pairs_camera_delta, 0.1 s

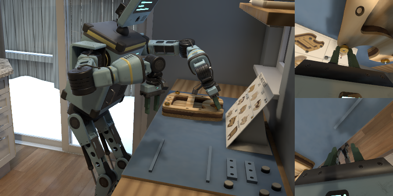R 19 51 1327, -6 94 33, -70 20 -68, 44. L 375 41 1607, 44 84 30, -3 -33 95, 25. Base. Camera 638, 5 -94 -33

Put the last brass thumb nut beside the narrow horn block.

R: position x=+0 y=+0 z=+0 | L: position x=-2 y=+8 z=+3 rotation rx=-0.1 ry=+0.0 rz=+0.2 grip=-25
